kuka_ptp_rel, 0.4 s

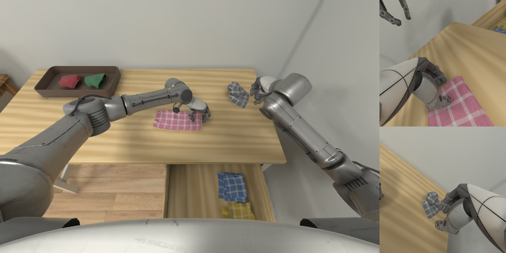R joints 19 42 -26 121 16 -77 46, 626 -288 1003, 18 0 -98, 98 0 18, 28, tips 15 29 134, 25 73 135, 7 73 136, -11 73 132. L joints 56 23 -70 76 83 -49 -37, 627 -45 836, 0 1 -100, 0 100 1, 37, tips 14 -24 134, 25 -77 135, 7 -77 135, -11 -77 131. Torso joints 832. Base. Head 0 56. Camera 126 -1 1519, 56 0 -83, 0 -100 0

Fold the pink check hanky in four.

L: PTP_REL {A1 -0.18, A2 0.54, A3 0.12, A4 0.44, A5 0.12, A6 -0.08, A7 -0.20}
L: GRIP(25.2)
L: SET_thumb({thumb_x 1.2, thumb_y -2.6, thumb_z 0.1})
L: SET_index({index_x 0.0, index_y 2.4, index_z 0.2})
L: SET_middle({middle_x 0.0, middle_y 4.6, middle_z 0.0})
L: SET_ring({ring_x 0.0, ring_y 5.6, ring_z 0.0})
